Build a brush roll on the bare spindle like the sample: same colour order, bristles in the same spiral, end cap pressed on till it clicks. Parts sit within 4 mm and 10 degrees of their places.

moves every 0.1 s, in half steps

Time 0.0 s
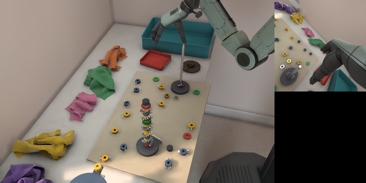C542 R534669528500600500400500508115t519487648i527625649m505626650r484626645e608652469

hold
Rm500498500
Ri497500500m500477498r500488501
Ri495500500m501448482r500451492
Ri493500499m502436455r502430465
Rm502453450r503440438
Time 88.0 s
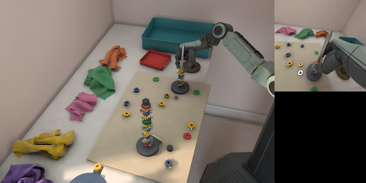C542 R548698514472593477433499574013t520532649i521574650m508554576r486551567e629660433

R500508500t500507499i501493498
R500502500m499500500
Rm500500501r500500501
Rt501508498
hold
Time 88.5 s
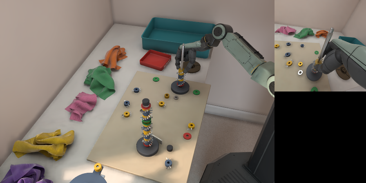C542 R548699514472593477433498574014t520532649i521575650m508554576r486551568e629660433

R500500500t501506499i501494499
Rt500502500i500498500
R500502500t500499500i500501500
hold
Rt500499500
R500500500t500499500i500501500
R502496500t500497500i500503500
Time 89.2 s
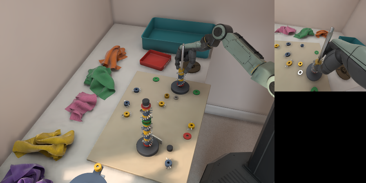C542 R548700514472593477433498574016t520530649i521577650m508554576r486551568e629660433

R511488508t500494500i499508500m500499503r500499503
R520482519500502500500t500493500i499511500m500500505r500499506
R526476532500510498500t500492500i499512500m500500507r500499506
R527472544501518496500t500495500m499500507r500499506
R511462552503526496500t500498500m499500506r500499505
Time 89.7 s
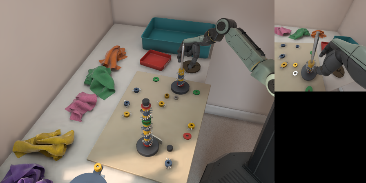C542 R554694521472594479439499579033t519521649i520591650m508554584r487550575e628660436

R492456559503532496500m500499505r500499504
R469454554503534494500m500500502r500499503
R448454544503534494500m500500502
R434460526503534494500m500500502
R426470509503534494500
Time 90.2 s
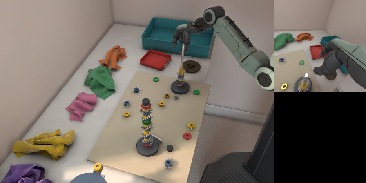C542 R544683534471595490466500594033t519520649i520592650m508553589r487548580e620658445

R421482488503536496500
R421494474501536496500
R425506458500534498500
R428516448500534498500
R435526439500536498500
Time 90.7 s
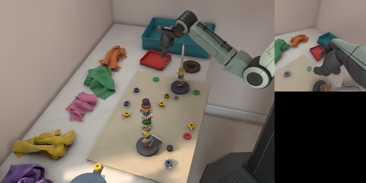C542 R523682526473596500500500600033t519520649i520592650m508553590r487548580e608655445

R442534434500536500500
R449542429500534500500
R453546425500534500500
R459552426500536502500
R465554427499536504500
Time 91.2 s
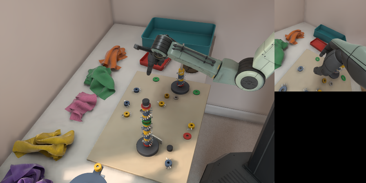C542 R509694506474596510534499594033t519520649i520592650m508553590r487548580e597653440

R473558428499534504500
R477560428500534502500
R481566431499534504500
R486566438501534504500
R493564449501532504500
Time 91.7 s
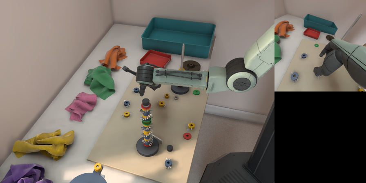C542 R504710489476595519560499580033t519520649i520592650m508553590r487548580e585648434

R497556459503528504500
R501544474503522504500
R504532488501516504500
R504518497
hold
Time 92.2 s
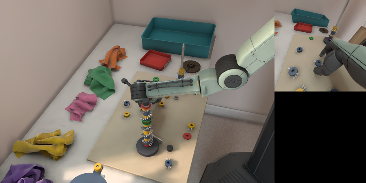C542 R504722482477593528576500565033t519520649i520592650m508553590r487548580e577643433

hold
R500500500
hold
hold
hold
R504506503t500505500i500496500
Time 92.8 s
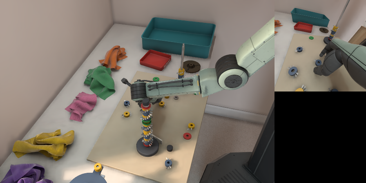C542 R504723482477593527576500565033t519521649i520592650m508553590r487548580e577643433

R506514503t500506500i500494500
R506518503
R505518505t500505500i500494500
R504518503t500505500i500494500
R502514500t500506500i500494500
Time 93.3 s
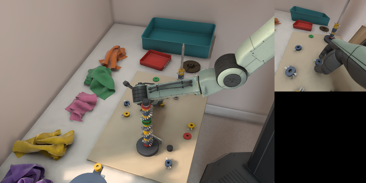C542 R505728482477593527576500565020t520529649i520583650m508553590r487548580e576643433

Rt500506500i501494500
Rt500506500i501494500
Rt500507499i501494500
Rt500508499i500494500
Rt500505499i500498500
Rt501510498i501493498m500500498r500500499
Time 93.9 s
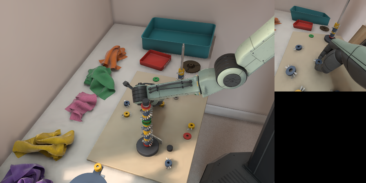C542 R505728482476593527576500565013t520532650i521576651m508553590r487548580e576642433

Rt501516496i502487496m500499496r500500496
R502502500t501519495i502484495
R502490500i502485495m500500496r500500496
R504472503t501519495i503484495m500500496r500500497
R513452508t501514497i502488497m500500496r500500497
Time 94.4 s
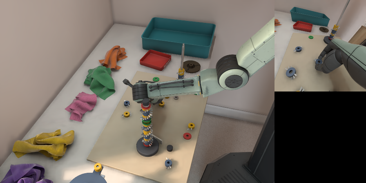C542 R505725483477594527576500565011t519534649i521575650m508553584r487548574e578644433

R524442513t501512497i501490497m500500496r500501497
R538442519500498500500t502514497i501488497m500500496r500501497
R548446522500496498500t502515496i502486496m500500496r500501497
R555448525500494498500t503517496i503484495m500500497r500501497
R561446526500492500500t503518495i503483494m500501497r500501497
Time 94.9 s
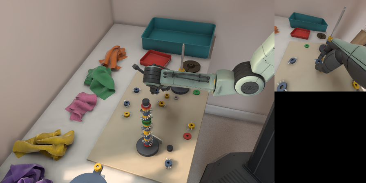C542 R517708489476594525573500568011t519534649i521576651m508553578r487550569e593652433

R568444523500490500500r500501498
R572440519500488500500i502483495m500501498r500502499
R575438516502488500500
R575434512504488501500
R573432510502488498500
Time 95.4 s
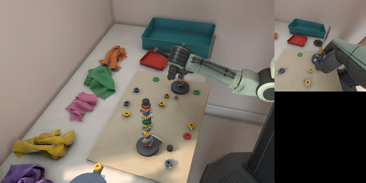C542 R537691493473594522565501576011t519535649i521576651m508554575r487552568e614658431

R569430509502488500500
R567428511504486501500
R564426518502486500500
R559424528502486500500
R549426539502486500500
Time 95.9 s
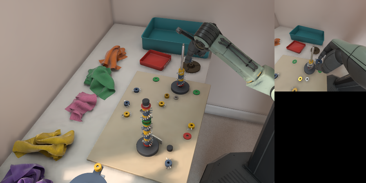C542 R554670498469593519554501584011t519535649i521576651m508554575r487552568e627660428

R535430543500486498500
R516438544500488498500
R499452538500490498500
R491470525502492498500t502514497i502486496
R488482513502494500500t501509498i501490497r500500499
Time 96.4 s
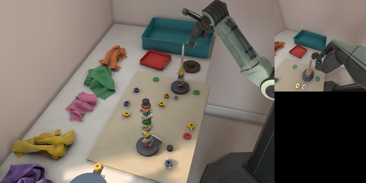C542 R557657508468593516545500589011t519535649i521576651m508554575r487552568e621659433

R493492505500498500500t501508498i501491497
Rm500500501r500499500
hold
Ri501491498
hold
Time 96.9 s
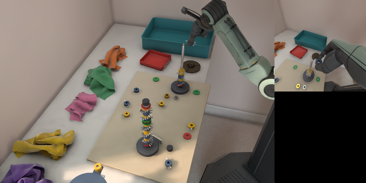C542 R556656508468593516544500590012t519534649i521576650m508554576r487551567e620659434

hold
R489500507500502500500
R478500513500504500500
R474502517502506500500
R476502517502508502500
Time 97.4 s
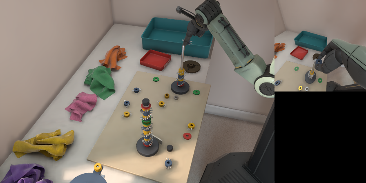C542 R551657511468593517547500588012t519534649i521576650m508554576r487551567e616658436

R482504512
R487506508500502500500
R494508503500502500500
R498508502
R498512500
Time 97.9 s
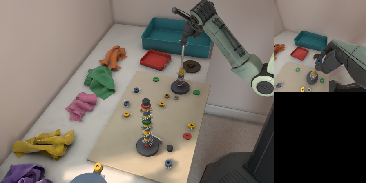C542 R549659513468593518550500587012t519534649i521576650m508554576r487551567e614658437

R500514500
R502516500
R500518500
R500530500
R500546500
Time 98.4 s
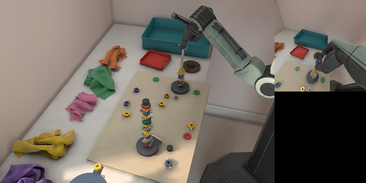C542 R549664513468593518549500587012t519534649i521576650m508554576r487551567e617658436

R500564500
R500576500
R500586500
R500588500
R500576500
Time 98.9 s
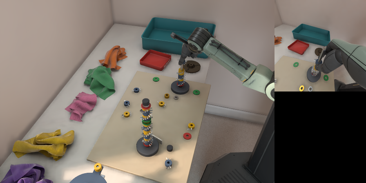C542 R549688513468593518549500587012t519534649i521576650m508554576r487551567e625660431

R500560500t502511498i501489497
R502542500t502513497i502488497
R502528500t502509498i501491498
R500514500
hold
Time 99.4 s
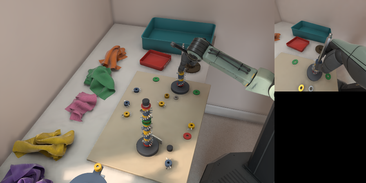C542 R549696513468593518549500587012t520534649i521576650m508554576r487551567e627660429

Rr500500501
hold
Rt501507498i501493498
R500502500t500502500i500498500r500500499
Rt500499500i500501500r500500499
hold
Rt500499500i500501500
Rt500499500i500501500
R502498500t500497500i499503500
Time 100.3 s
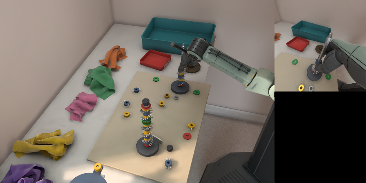C542 R549697513468593518549500587015t519531649i521578651m508554576r487551567e627660429

R513490494t500494499i499507499m500499503r500499504
R524482483500498500500t500492499i499509499m500498505r500498507
R534478468498492498500t500491500i499510500m500499509r500497508
R536476454497484496500i500508500m500499508r500499507
R523478432497474492500t500497500m500500507r500500505
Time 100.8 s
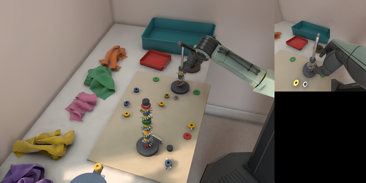C542 R556692506469594515544500590031t519521649i519590650m508552585r487548576e635660424

R505484416495468489500
R486488407496466487500m500501502r500500502
R472492404496464487500
R464496405495464489500m500500501
R456498407497464492500
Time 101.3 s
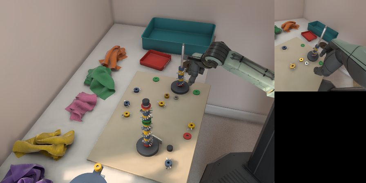C542 R552689480476597504513499599032t519521649i520592650m508553589r487549579e644660422

R451500409497464492500
R451502411497464492500
R451504413499464494500
R451506415499462494500
R454510417499462496500
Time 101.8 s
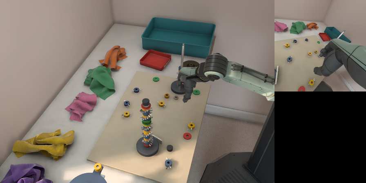C542 R540689456484599498479499598032t519521649i520592650m508552590r487549580e642660425

R458514418498462498500
R464516419498462498500
R468518419498464500500
R472520420498464502500
R476524422498462502500
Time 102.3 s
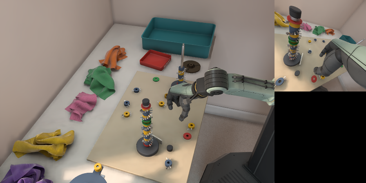C542 R532693435487599493450500586032t519521649i520592650m508552590r487549580e641660427

R480528423498462502500
R484530425498462502500
R487534428496464501500
R489536432496464501500
R488540438496462501500
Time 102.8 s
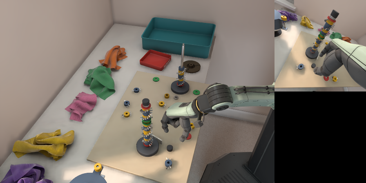C542 R528702413491599488421500561032t519521649i520592650m508552590r487549580e642660428

R489544442496462501500
R490548452496464503500
R489552460496464503500
R487554472496466501500
R486550484498470502500
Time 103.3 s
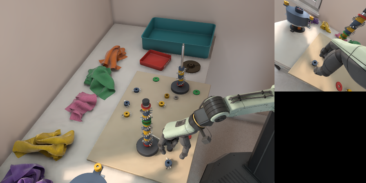C542 R526716400495598483405500530032t519521649i520592650m508552590r487549580e642660428

R489542494498476502500
R490530501498482502500
R494516503
R498506502
hold
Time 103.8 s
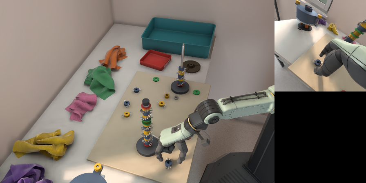C542 R524723399497598481401500517032t519521649i520592650m508552590r487549580e640660427

hold
hold
R498506502t500503500i500497500
R494514503t500505500i500495500
R493518505
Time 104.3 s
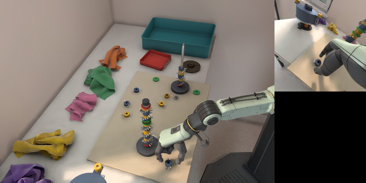C542 R523725400497598481401500517027t519524649i520588650m508552590r487549580e639660427

R494520503t500504500i500495500
R496518501t500504500i500495500
R500514502
R500506500t500504500i500495500
Rt500504500i500495500
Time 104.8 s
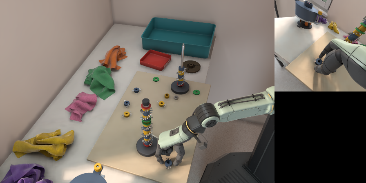C542 R522728400496598481401500517020t519528649i520582650m508552590r487549580e638660427

R500502500t500504500i501495500
Rt500505500i501495500
Rt500506500i501495500
R500502500500498500500i500495500
Rt500508499i500495500
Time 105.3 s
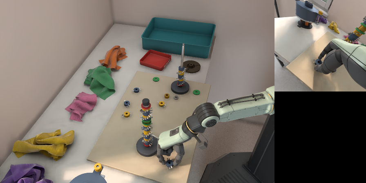C542 R522728400497598481401500516015t520530649i521575650m508552590r487549580e638660427

R498500502500500500500t500506499i500497499
R498488502t500511497i501492497m500500498r500500498
R498470500500502500500t501516496i502486495m500499496r500500496
R501446504500508500500t502512497i502489497
R507428511502516500500t502507498i501493498m500500496r500500496
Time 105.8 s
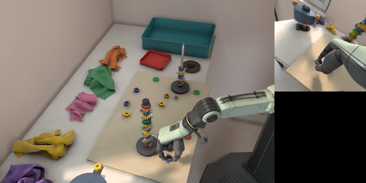C542 R522721401497598481402500519011t519533649i521575650m508551586r487549576e639660427

R512416520502522500500t502508498i501492498m500500496r500500497
R514410530500526500500t501509498i501491497m500500496r500500497
R516410544500530498500t501511498i501489497m500500496r500501497
R517416555502534498500t502513497i502488496m500500496r500501497
R520424563502534498500t502515497i502487496m500500496r500501497
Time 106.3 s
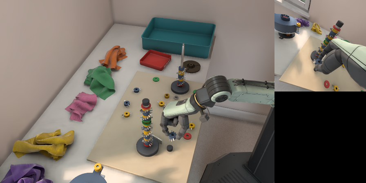C542 R526695413491598484412499547012t519532649i521575650m509552580r487550571e642660428

R521430571500534498500t502516496i502485495r500501497
R522440580500534498500m500501498
R523448586502532498500r500501498
R525458590502530498500m500502498r500501499
R528464594502530498500
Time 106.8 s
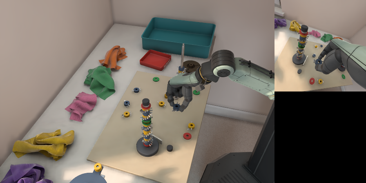C542 R532680436487598487430500571012t519533649i521574650m509554576r487551568e643660426

R530470595502528498500
R532472595502526498500
R534474595502524498500
R536474593502522498500
R538472592502522498500
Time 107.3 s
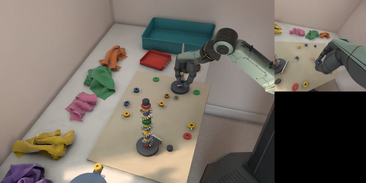C542 R541672462485598490448501585012t519533649i521574650m509554576r487551568e642660424

R541470590502520498500
R543468590502518500500
R541466590502518500500
R541464590502518500500
R537462590500518500500
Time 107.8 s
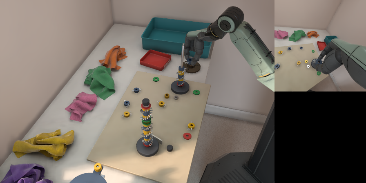C542 R552663486482598493463500593012t519533649i521574650m509554576r487551568e635660425

R533464591500520498500
R524468592502520498500
R513478582502516500500
R505486569500514500500
R501494551500510500500
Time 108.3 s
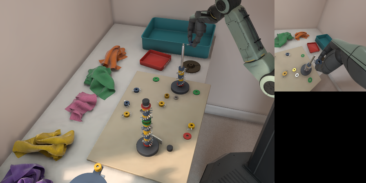C542 R556656508481598495478501598012t519533649i521574650m509554576r487551568e623659436

R498498530502506500500
R498500514502504498500t503513497i502488497
Rt502508498i501492498
R500500502t502507499i501494499
Ri501493498m500500501
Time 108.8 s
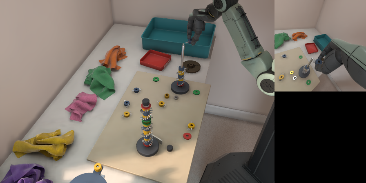C542 R556657511482598496480500598013t520532649i521575650m509554576r487551568e621659439

hold
hold
hold
R488500502502504500500
R477500505502508500500
